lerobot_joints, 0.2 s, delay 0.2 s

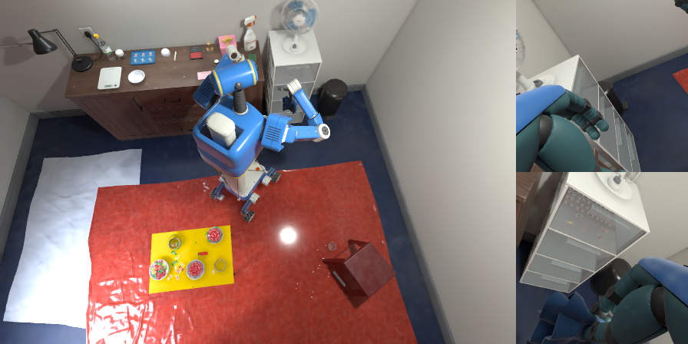R joints 43 43 -35 129 46 -104 56, 479 -95 529, -14 -3 -99, 97 18 -14, 0, tips 12 34 125, 21 47 125, 3 50 126. L joints 19 39 8 122 65 -98 6, 488 246 542, -10 -18 -98, -87 50 0, 52, tips 15 -13 124, 21 -80 125, 4 -80 125. Torso joints 608. Base. Camera -503 -475 1821, 29 19 -94, 56 -83 0
{"right_j1.pos": 43.4, "right_j2.pos": 43.2, "right_j3.pos": -34.5, "right_j4.pos": 128.6, "right_j5.pos": 46.3, "right_j6.pos": -103.6, "right_j7.pos": 55.6, "right_grip.pos": 0, "right_thumb_x.pos": 12.1, "right_thumb_y.pos": 34.1, "right_thumb_z.pos": 125.1, "right_index_x.pos": 21.1, "right_index_y.pos": 47.4, "right_index_z.pos": 124.7, "right_middle_x.pos": 3.2, "right_middle_y.pos": 50.2, "right_middle_z.pos": 126.3, "left_j1.pos": 18.7, "left_j2.pos": 39.1, "left_j3.pos": 7.9, "left_j4.pos": 122.1, "left_j5.pos": 65.1, "left_j6.pos": -98.3, "left_j7.pos": 6.2, "left_grip.pos": 54, "left_thumb_x.pos": 15.3, "left_thumb_y.pos": -13.4, "left_thumb_z.pos": 124.0, "left_index_x.pos": 21.0, "left_index_y.pos": -80.2, "left_index_z.pos": 125.2, "left_middle_x.pos": 4.0, "left_middle_y.pos": -79.9, "left_middle_z.pos": 125.1, "t1.pos": 607.8, "forward.pos": 0.0, "left.pos": 0.0, "turn_left.pos": 0.0}

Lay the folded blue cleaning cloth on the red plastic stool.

{"right_j1.pos": 43.9, "right_j2.pos": 42.6, "right_j3.pos": -35.0, "right_j4.pos": 128.8, "right_j5.pos": 46.0, "right_j6.pos": -104.3, "right_j7.pos": 56.2, "right_grip.pos": 0, "right_thumb_x.pos": 20.1, "right_thumb_y.pos": 75.2, "right_thumb_z.pos": 104.3, "right_index_x.pos": 18.2, "right_index_y.pos": 23.1, "right_index_z.pos": 111.1, "right_middle_x.pos": 5.4, "right_middle_y.pos": 36.0, "right_middle_z.pos": 118.1, "left_j1.pos": 18.0, "left_j2.pos": 39.3, "left_j3.pos": 8.7, "left_j4.pos": 122.2, "left_j5.pos": 65.6, "left_j6.pos": -98.2, "left_j7.pos": 5.7, "left_grip.pos": 54, "left_thumb_x.pos": 15.4, "left_thumb_y.pos": -13.4, "left_thumb_z.pos": 124.0, "left_index_x.pos": 21.1, "left_index_y.pos": -80.0, "left_index_z.pos": 125.9, "left_middle_x.pos": 4.0, "left_middle_y.pos": -80.1, "left_middle_z.pos": 125.1, "t1.pos": 607.8, "forward.pos": 22.5, "left.pos": -98.5, "turn_left.pos": -12.7}
